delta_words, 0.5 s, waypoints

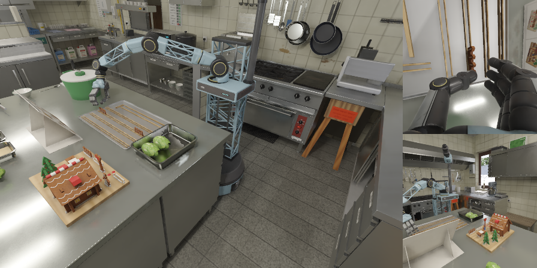R -749 718 1435, 3 88 -47, -67 -33 -66, 21, tips 0 4 166, 30 48 178, 0 48 178, -30 48 178. Base. Camera 794, 2 57 82, 100 -3 0

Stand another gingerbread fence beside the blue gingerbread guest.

R left 2 down 40 near 2 close 1t500500500i500500500m500500500r500500500 B500500500
